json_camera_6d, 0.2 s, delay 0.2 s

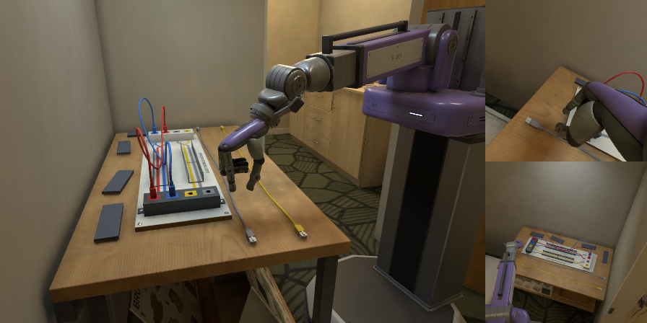R -3 47 646, 6 99 9, -97 8 -22, 6, tips 15 30 122, 15 66 123, 6 36 87, -8 31 78, -18 33 71. Base. Camera 349, 0 -94 -35
{"arm": {"position": [-0.003, 0.047, 0.646], "rotation": [0.224, 0.075, -0.972, -0.973, 0.080, -0.218], "gripper": 0.006, "thumb": [0.015, 0.030, 0.122], "index": [0.015, 0.066, 0.123], "middle": [0.006, 0.036, 0.087], "ring": [-0.008, 0.031, 0.078], "little": [-0.018, 0.033, 0.071]}, "base": [0.000, 0.000, 0.000]}

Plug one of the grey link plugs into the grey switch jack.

{"arm": {"position": [0.005, 0.087, 0.650], "rotation": [0.189, -0.165, -0.968, -0.976, 0.080, -0.204], "gripper": 0.006, "thumb": [0.015, 0.030, 0.122], "index": [0.015, 0.066, 0.123], "middle": [0.006, 0.036, 0.087], "ring": [-0.009, 0.031, 0.078], "little": [-0.018, 0.033, 0.071]}, "base": [0.000, 0.000, 0.000]}
